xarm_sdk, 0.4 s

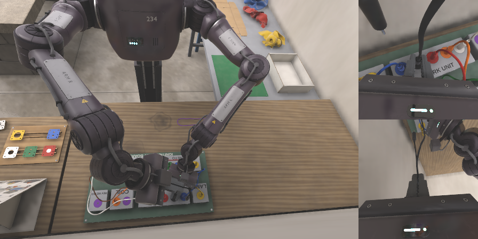R 685 89 1197, 13 69 -71, -98 19 0, 2. L 675 97 934, 64 -31 -70, -43 -90 0, 11. Base. Camera 769 37 1722, -49 12 -87, 9 99 9
right.set_servo_cartesian([684.6, 88.7, 1196.5, 179.9, 44.8, -100.8])
right.set_gripper_position(14)
left.set_servo_cartesian([674.8, 97.4, 934.0, -179.7, -45.5, -25.9])
left.set_gripper_position(89)
base.move(0.0, 0.0, 0.0)

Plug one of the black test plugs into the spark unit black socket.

right.set_servo_cartesian([685.1, 88.7, 1196.4, 180.0, 44.9, -100.7])
right.set_gripper_position(0)
left.set_servo_cartesian([674.5, 97.5, 928.0, -179.9, -45.1, -25.8])
left.set_gripper_position(4)
base.move(-0.1, 0.0, 0.0)
